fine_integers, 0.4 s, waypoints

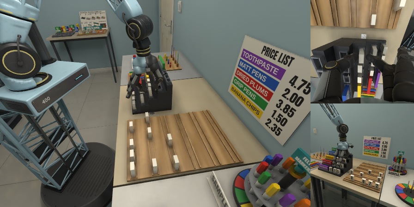R 533 195 130, 6 3 -100, -91 -40 -7, 19, tips 0 -22 175, 30 106 171, 0 21 178, -30 104 172. Base. Camera 748 -404 525, -23 76 -61, 96 27 -3
53344,19481,13005,-25757,16858,-550,1948,0,-2226,17451,3034,10640,17131,0,2053,17770,-3034,10374,17223,0,0,0

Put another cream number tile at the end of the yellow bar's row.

53706,18665,15110,-25769,16872,-537,2755,0,-3022,17751,3034,10606,17164,0,2114,17775,-3034,10385,17214,-15,1,-1
